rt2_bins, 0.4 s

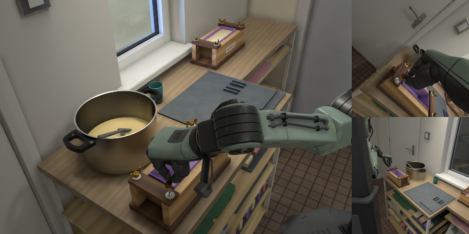R 671 4 165, -5 -24 -97, 73 -67 13, 0, tips 20 47 149, 22 64 151, 8 54 76, -13 51 68. Base. Camera 757 498 703, -17 -78 -60, -97 24 -4

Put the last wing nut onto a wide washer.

0 127 129 123 124 128 122 255 128 128 128 128 128 128 128 128 128 128 128 128 128 128 128
